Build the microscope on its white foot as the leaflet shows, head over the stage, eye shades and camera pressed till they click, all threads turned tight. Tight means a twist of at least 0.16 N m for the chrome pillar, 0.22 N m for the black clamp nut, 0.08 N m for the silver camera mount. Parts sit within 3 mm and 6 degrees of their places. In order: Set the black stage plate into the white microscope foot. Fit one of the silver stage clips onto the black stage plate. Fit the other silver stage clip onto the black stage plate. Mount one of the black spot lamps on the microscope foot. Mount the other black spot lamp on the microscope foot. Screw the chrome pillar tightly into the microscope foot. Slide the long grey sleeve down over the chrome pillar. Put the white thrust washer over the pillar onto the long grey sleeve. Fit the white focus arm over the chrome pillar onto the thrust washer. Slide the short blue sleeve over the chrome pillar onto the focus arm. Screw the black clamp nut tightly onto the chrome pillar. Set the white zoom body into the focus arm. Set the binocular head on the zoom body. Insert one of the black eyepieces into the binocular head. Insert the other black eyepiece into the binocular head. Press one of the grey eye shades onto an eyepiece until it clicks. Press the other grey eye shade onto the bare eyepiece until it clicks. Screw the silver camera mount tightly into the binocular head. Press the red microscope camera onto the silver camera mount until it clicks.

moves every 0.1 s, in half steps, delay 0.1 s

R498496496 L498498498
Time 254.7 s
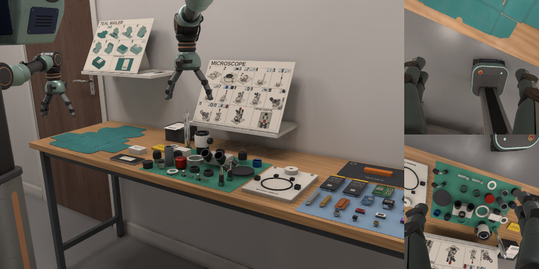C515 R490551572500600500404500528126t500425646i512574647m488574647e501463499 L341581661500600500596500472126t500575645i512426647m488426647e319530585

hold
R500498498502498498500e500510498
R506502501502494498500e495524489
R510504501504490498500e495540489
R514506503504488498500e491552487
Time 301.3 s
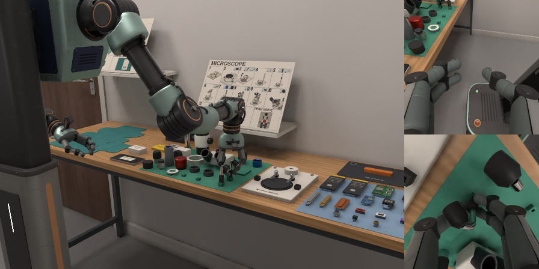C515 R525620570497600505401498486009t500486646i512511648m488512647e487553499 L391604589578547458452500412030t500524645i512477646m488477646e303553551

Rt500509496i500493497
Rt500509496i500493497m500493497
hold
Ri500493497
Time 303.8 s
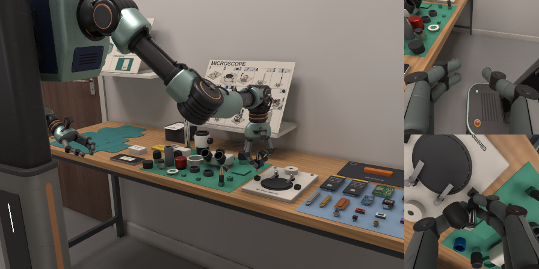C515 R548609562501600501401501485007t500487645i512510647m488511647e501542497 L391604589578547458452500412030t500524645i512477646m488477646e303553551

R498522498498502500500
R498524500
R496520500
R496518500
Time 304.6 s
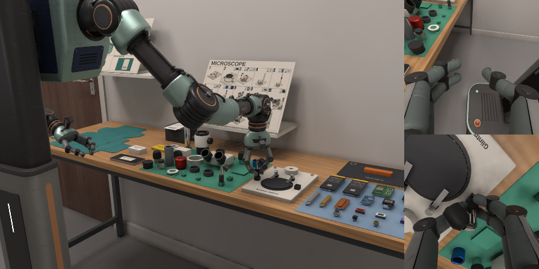C515 R548617562501600500401501486007t500487645i512510646m488511646e498546500 L391604589578547458452500412030t500524645i512477646m488477646e303553551

Rt500506497i500495498m500495498
Rt500502499i500498499m500498499
Rt500499500i500501500m500501500
Rt500498500i500502500m500502500
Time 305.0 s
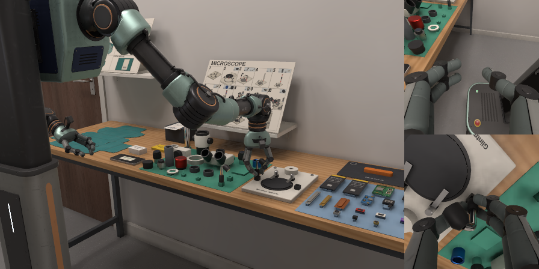C515 R548617562501600500401501486008t500486645i512510646m488511646e498546500 L391604589578547458452500412030t500524645i512477646m488477646e303553551

Rt500497500i500504500m500504500
Rt500496500i500505500m500505500
Rt500495500i500508500m500506500
R498498500t500497500i500505500
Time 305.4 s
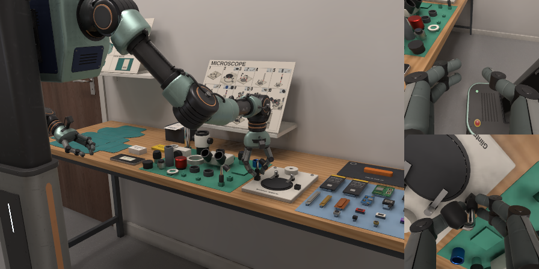C515 R547617562501600500401501486016t500482645i512514646m488515646e497546500 L391604589578547458452500412030t500524645i512477646m488477646e303553551

Rt500499500
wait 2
R500498500
R502498500
hold
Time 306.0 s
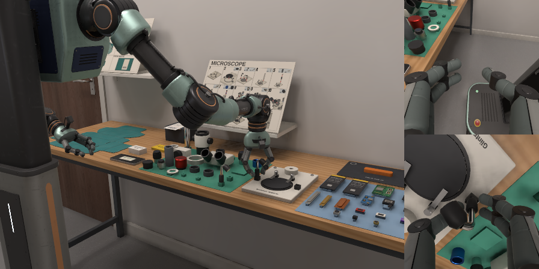C515 R547617562501600500401501486021t500480645i512518646m488519646e497546500 L391604589578547458452500412030t500524645i512477646m488477646e303553551

hold
hold
R500498500
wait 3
R498472498t500498500i500502500m500502500
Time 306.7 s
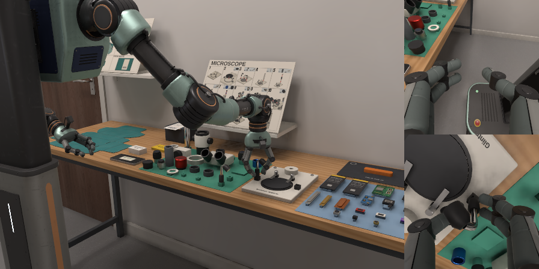C515 R548617562501600500401501486021t500480645i512518646m488519646e498546501 L391604589578547458452500412030t500524645i512477646m488477646e303553551

R498448498
R498434498
R496436498
R498448500
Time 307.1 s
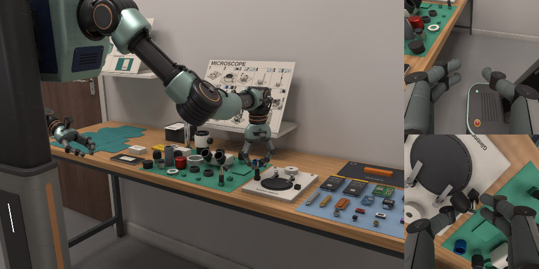C515 R548609562501600500401501486025t500479645i512520646m488520646e500542498 L391604589578547458452500412030t500524645i512477646m488477646e303553551

R498468500
R494480499
R490486499500498500500
R482488498500496500500
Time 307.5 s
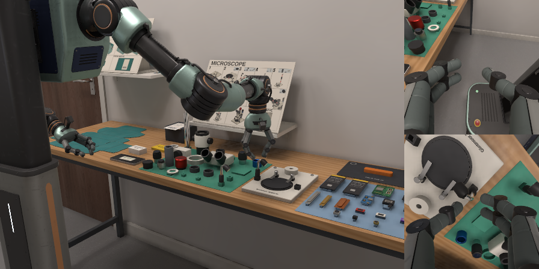C515 R548601562501600500401501486025t500479645i512520646m488520646e503538495 L391604589578547458452500412030t500524645i512477646m488477646e303553551

R474490496502494500500
R458494494502490502500
R442496495502486502500
R426500493502482502500
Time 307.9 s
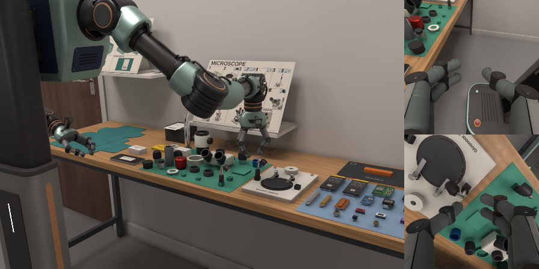C515 R542599561501600501402501481025t500479645i512520646m488521646e504536491 L391604589578547458452500412030t500524645i512477646m488477646e303553551

R418502492502478502500
R429504491500480504500
R444504493500486504500
R456506496500490502500
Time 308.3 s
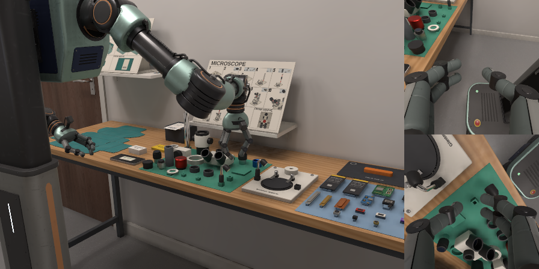C515 R527600560499600502405500468025t500479645i512520646m488521646e501535484 L391604589578547458452500412030t500524645i512477646m488477646e303553551

R464510497502492502500
R472512497502492502500
R478514498500494502500
R482516498500496500500
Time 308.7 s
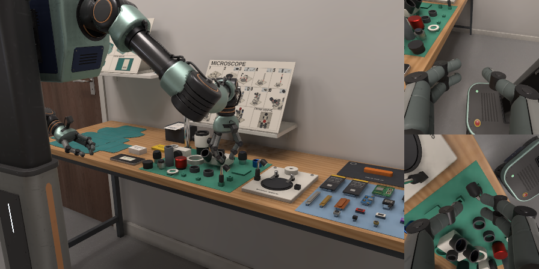C515 R520602559498600502408499461025t500479645i512520646m488521646e498537482 L391604589578547458452500412030t500524645i512477646m488477646e303553551

R486520499
R492522499500498500500
R494522499
R496514500
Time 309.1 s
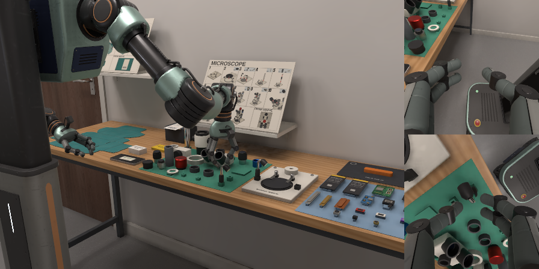C515 R517607559497600502409498459025t500479645i512520646m488521646e494541483 L391604589578547458452500412030t500524645i512477646m488477646e303553551

hold
hold
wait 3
R502498500
hold
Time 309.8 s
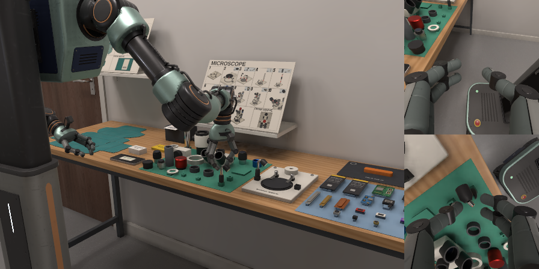C515 R517609559497600502409498459025t500479645i512520646m488521646e492543483 L391604589578547458452500412030t500524645i512477646m488477646e303553551

hold
hold
R498522498
R496544498
R496552500
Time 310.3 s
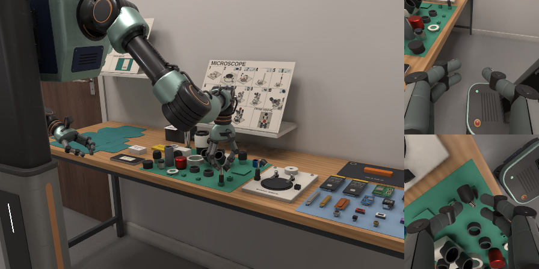C515 R517610559497600502409498459025t500479645i512520646m488521646e492543484 L391604589578547458452500412030t500524645i512477646m488477646e303553551

R498542502
R498526500500498498500
R498510498
hold
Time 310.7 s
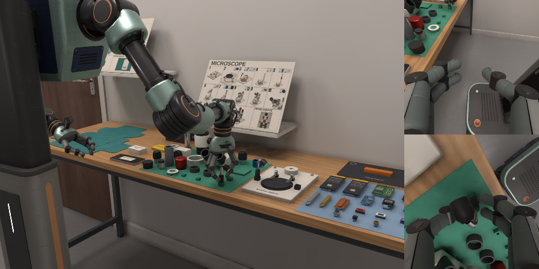C515 R517620559497600502409498459025t500479645i512520646m488521646e486549486 L391604589578547458452500412030t500524645i512477646m488477646e303553551

hold
Rt500504500i500496500m500496500
Ri500495500m500495500
Rt500504500
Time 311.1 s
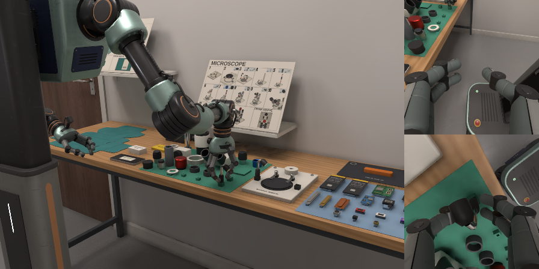C515 R517620559498600502409499458022t500480645i512519646m488519647e486549486 L391604589578547458452500412030t500524645i512477646m488477646e303553551

Rt500504500i500495500m500495500
Rt500504500i500495500m500495500
Rt500504500i500495500m500495500
Rt500504500i500495500m500495500
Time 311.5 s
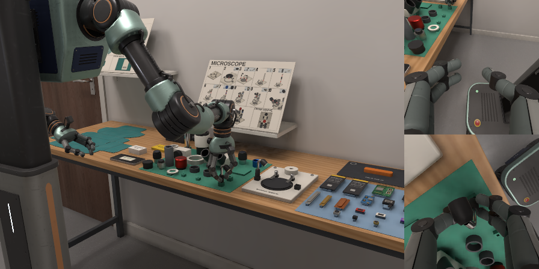C515 R517620559498600502409499458012t500485645i512513647m488514647e486549486 L391604589578547458452500412030t500524645i512477646m488477646e303553551

Rt500499500i500498500m500495500
Rt500502499i500498499m500498499
Rt500506498i500496498m500496498
Rt500508497i500495498
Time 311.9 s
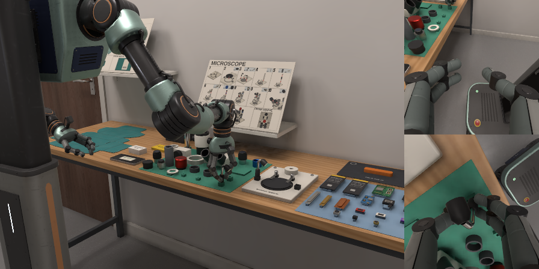C515 R517620559498600502409499458010t500485645i512512647m488511647e486549486 L391604589578547458452500412030t500524645i512477646m488477646e303553551

Rt500506497i500497498
Rt500506498i500495498m500495498
hold
hold
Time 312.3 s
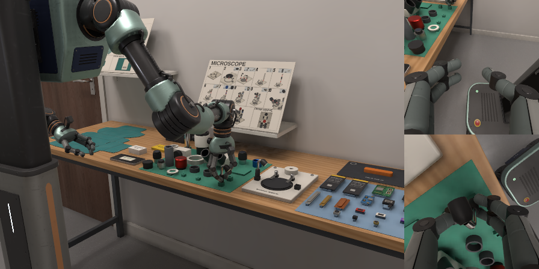C515 R517620559498600502409499458008t500487645i512511646m488511647e486549486 L391604589578547458452500412030t500524645i512477646m488477646e303553551

R500486500t500506498
R500474500
R502474498500502500500t500507497
R504480496500504500500m500494498
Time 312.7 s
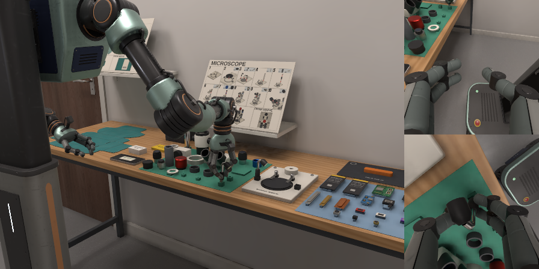C515 R517617559498600502409499458008t500487645i512511646m488511647e487548485 L391604589578547458452500412030t500524645i512477646m488477646e303553551

R509484493500510500500i500494498
R515486491500516500500t500508497m500493497
R525488486500524500500
R534490483500532500500
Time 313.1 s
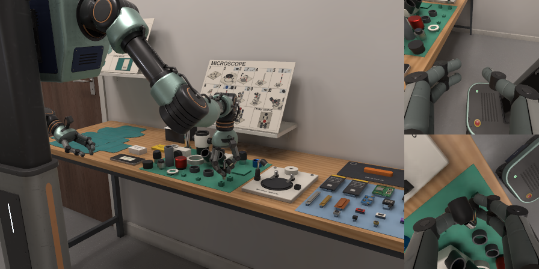C515 R520614558498600502406499467007t500487645i512511646m488511646e491544484 L391604589578547458452500412030t500524645i512477646m488477646e303553551

R538492480500536500500
R540492480500538500500
R540494480500538500500
R540494482498538498500
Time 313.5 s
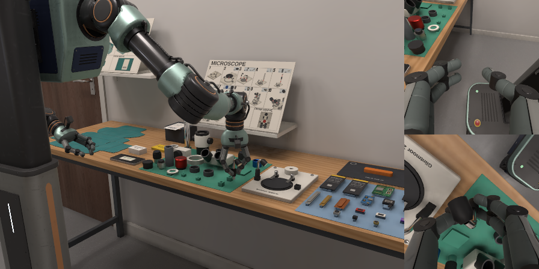C515 R528612553499600503400499493007t500487645i512511646m488511646e497537481 L391604589578547458452500412030t500524645i512477646m488477646e303553551

R540494482498540498500
R538494482500540500500
R536496481500538500500
R538496482498540500500
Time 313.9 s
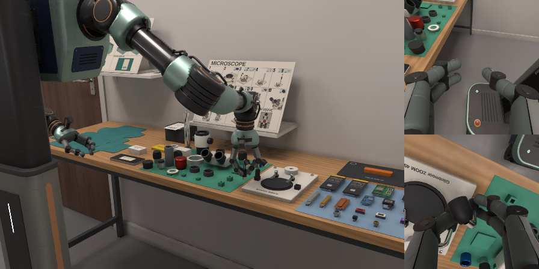C515 R537612550500600502402499521007t500487645i512511646m488511646e501532481 L391604589578547458452500412030t500524645i512477646m488477646e303553551

R536494483500538500500
R534494485500538498500
R534494483498538498500
R534494485498540500500
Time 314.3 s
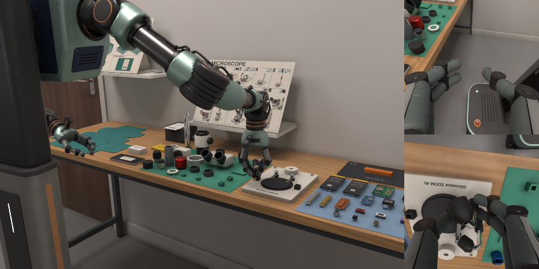C515 R545611546501600502412500548007t500487645i512511646m488511646e504529481 L391604589578547458452500412030t500524645i512477646m488477646e303553551

R531494487500538500500
R531494487500538500500
R529494487500538500500
R529494487498540500500
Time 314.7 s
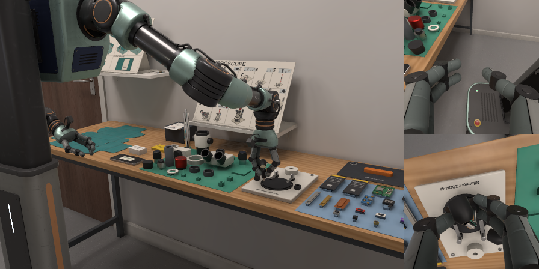C515 R552610543500600501430500571007t500487645i512511646m488511646e506528482 L391604589578547458452500412030t500524645i512477646m488477646e303553551

R527494489498538500500
R527496491500538500500
R525494492500538500500
R523494492498540500500
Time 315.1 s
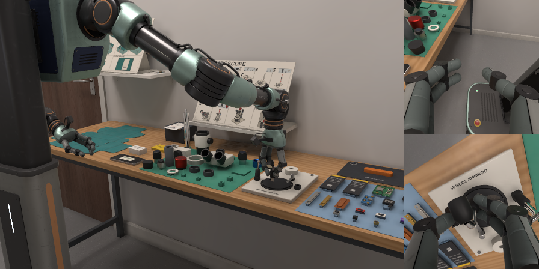C515 R558610541500600500452500588007t500487645i512511646m488511646e507528484 L391604589578547458452500412030t500524645i512477646m488477646e303553551

R523494492498540500500
R521496492500538500500
R521494494500538500500
R519494494500538500500
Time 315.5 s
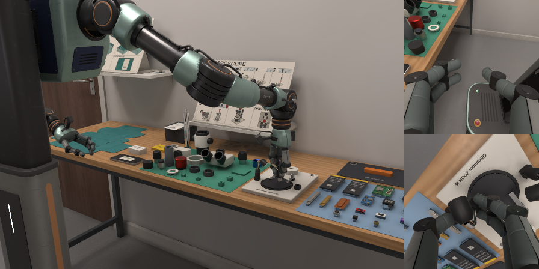C515 R563609539500600500480500598007t500487645i512511646m488511646e507529487 L391604589578547458452500412030t500524645i512477646m488477646e303553551

R518494496500538500500
R518494496500540500500
R516494498498540500500
R516494498498538500500
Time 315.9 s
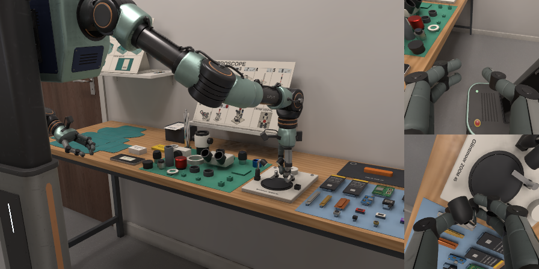C515 R568609538499600500509501600007t500487645i512511646m488511646e508529490 L391604589578547458452500412030t500524645i512477646m488477646e303553551

R514494497500538500500
R514492499500538500500
R512494499500538500500
R510494501500538500500
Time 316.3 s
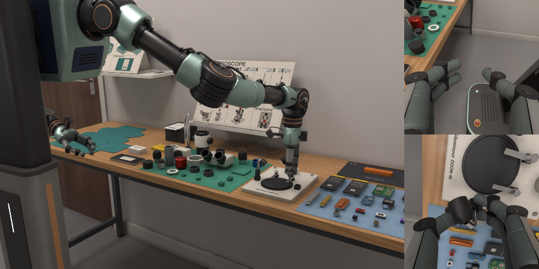C515 R571608538498600499536501593007t500487645i512511646m488511646e509530493 L391604589578547458452500412030t500524645i512477646m488477646e303553551

R510494501500538500500
R508494501500540500500
R508494503500540500500
R508494503500538500500
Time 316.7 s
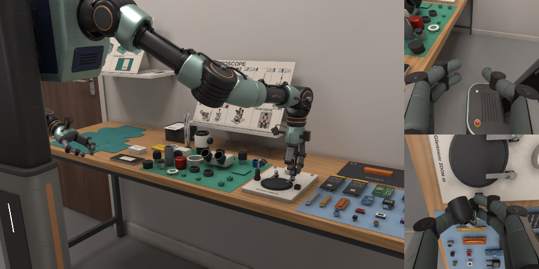C515 R574607539498600500561501579007t500487645i512511646m488511646e510531496 L391604589578547458452500412030t500524645i512477646m488477646e303553551

R508494503502538500500
R508496503502538500500
R508498503500538500500
R508500503500536500500
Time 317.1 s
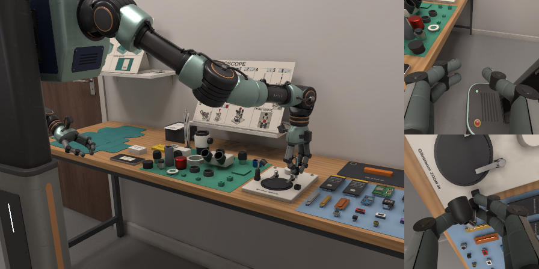C515 R576607539497600501581501559007t500487645i512511646m488511646e510531498 L391604589578547458452500412030t500524645i512477646m488477646e303553551

R504500500500524500500
R500498500
hold
hold
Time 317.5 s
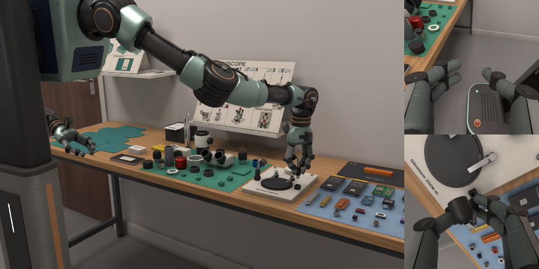C515 R577607540497600502588502547007t500487645i512511646m488511646e511531500 L391604589578547458452500412030t500524645i512477646m488477646e303553551

hold
hold
R496496500
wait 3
R498504500500506500500
R500510500500512500500
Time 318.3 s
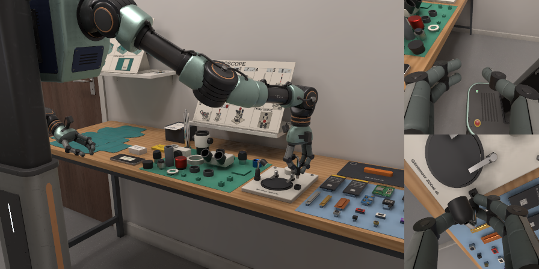C515 R577607540497600501588502547007t500487645i512511646m488511646e511531500 L391604589578547458452500412030t500524645i512477646m488477646e303553551

R500508500500510500500
R498500500
hold
hold
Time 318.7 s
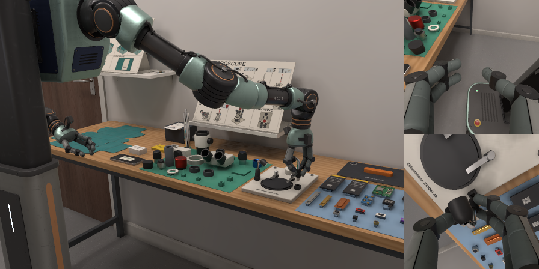C515 R577609540497600502591502542007t500487645i512511646m488511646e510532502 L391604589578547458452500412030t500524645i512477646m488477646e303553551

R498508498502502498500
R500520498
R498522500
R498518502
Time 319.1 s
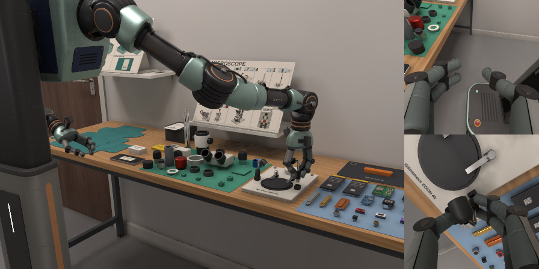C515 R577611539498600502591501541007t500487645i512511646m488511646e510533502 L391604589578547458452500412030t500524645i512477646m488477646e303553551

R498518498
R500520496
R500512498
hold
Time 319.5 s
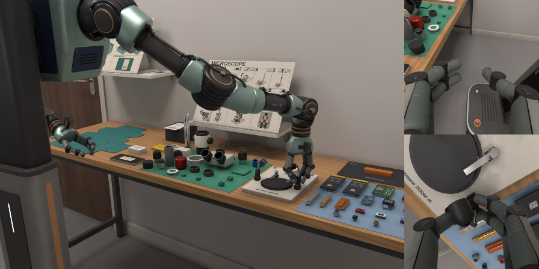C515 R577616539498600503591501541007t500487645i512511646m488511646e509534505 L391604589578547458452500412030t500524645i512477646m488477646e303553551

hold
hold
Rt500504499i500497499m500497499
Rt500500501i500499500m500500501
Rt500498500i500502500m500502500
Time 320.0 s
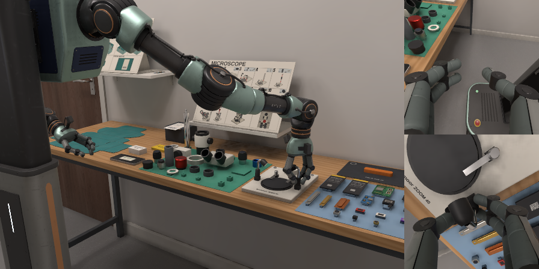C515 R577617540498600503591501541007t500487645i512511646m488511646e509535506 L391604589578547458452500412030t500524645i512477646m488477646e303553551

Rt500497500i500503500m500503500
Rt500496499i500504500m500504499
Rt500495500i500506500m500506500
R498498500502500500500t500497500
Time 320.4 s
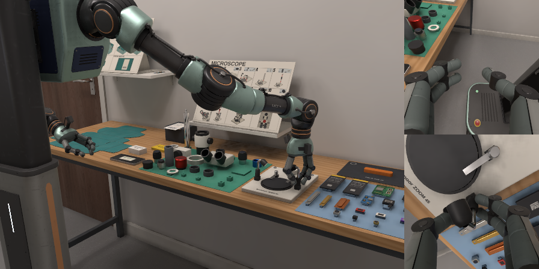C515 R577617539498600502591501541013t500484645i512514646m488513646e509535506 L391604589578547458452500412030t500524645i512477646m488477646e303553551

hold
hold
hold
R496496500
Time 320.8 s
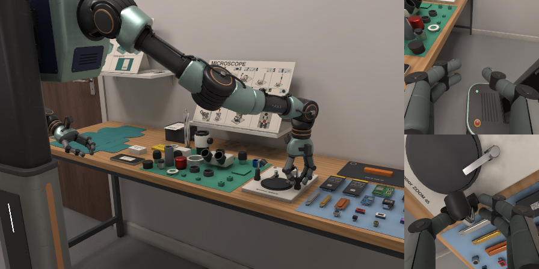C515 R577617539498600503591501541021t500481645i512518646m488518646e509535506 L391604589578547458452500412030t500524645i512477646m488477646e303553551

hold
hold
hold
R496498498
hold
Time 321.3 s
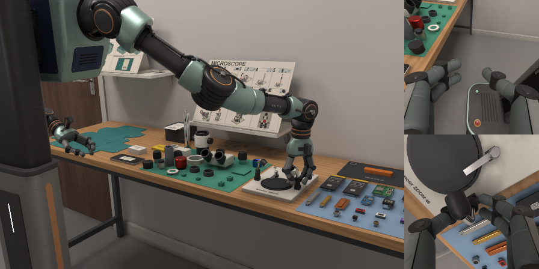C515 R577617539498600503591501541021t500481645i512518646m488518646e509535506 L391604589578547458452500412030t500524645i512477646m488477646e303553551

hold
hold
R498472500t500493500i500507500m500507500
R498448500
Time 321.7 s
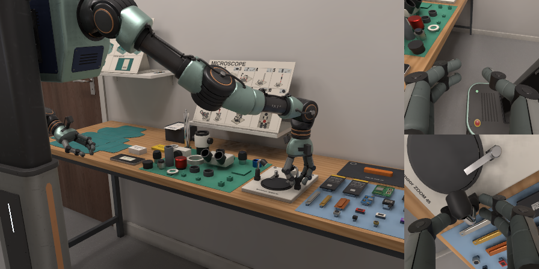C515 R577617539498600503591501541021t500481645i512518646m488518646e509535505 L391604589578547458452500412030t500524645i512477646m488477646e303553551

R496432500
R494426503t500497500
R486432525500494500500
R473444552500490500500
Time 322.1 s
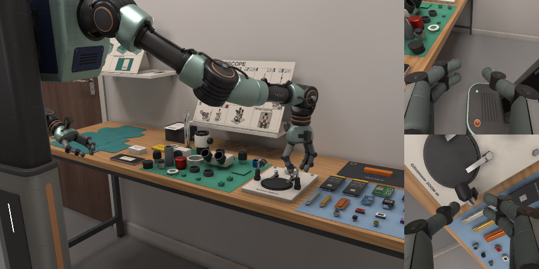C515 R577604540498600503591500541034t500474645i512525646m488525647e511529497 L391604589578547458452500412030t500524645i512477646m488477646e303553551

R462460579500486500500
R457472592500482500500
R455478598500480500500
R455478598498480500500
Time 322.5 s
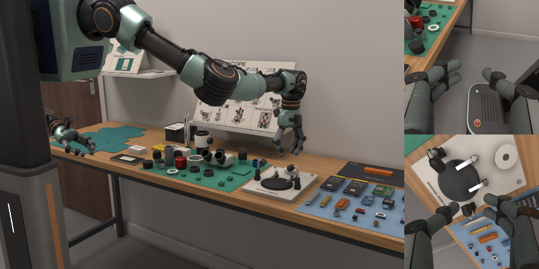C515 R570596554498600503587500550035t500473645i512525646m488525647e511531501 L391604589578547458452500412030t500524645i512477646m488477646e303553551

R453478598498482500500
R453478594500482500500
R451478596500482498500
R449478594500480498500
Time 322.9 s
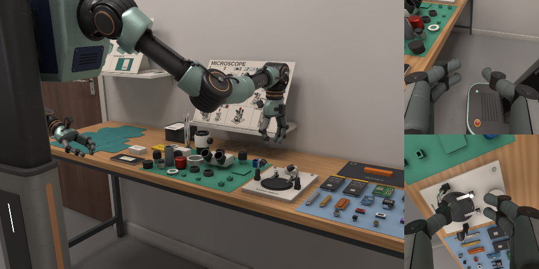C515 R561592574498600502579501562035t500473645i512525646m488525647e507539516 L391604589578547458452500412030t500524645i512477646m488477646e303553551

R445478589500480500500
R443478589500480500500
R439478589500480498500
R438478586500480498500
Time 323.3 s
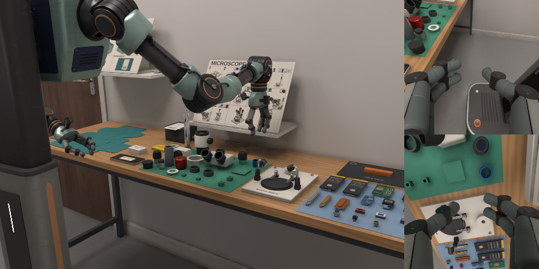C515 R550588594498600501569501572035t500473645i512525646m488525647e501543533 L391604589578547458452500412030t500524645i512477646m488477646e303553551

R436476586500480500500
R436478582500480500500
R434478580500480498500
R430478578500480498500
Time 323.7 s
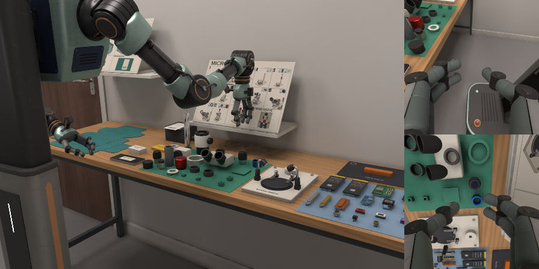C515 R537583613498600501557500582035t500473645i512525646m488525647e492544549 L391604589578547458452500412030t500524645i512477646m488477646e303553551

R428478578500480500500
R427478575500478500500
R423476573500478500500
R421476567500480498500
